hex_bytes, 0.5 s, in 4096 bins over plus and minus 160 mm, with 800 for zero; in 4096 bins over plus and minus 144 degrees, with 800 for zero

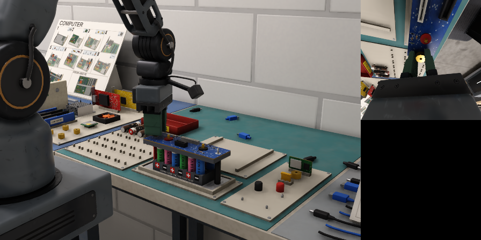R -58 315 982, 0 100 0, -28 -1 -96, 19. Base. Camera 1213, 0 29 96, 100 1 0

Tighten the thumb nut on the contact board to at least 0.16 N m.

8018008007FC7FDB89FF6800800800
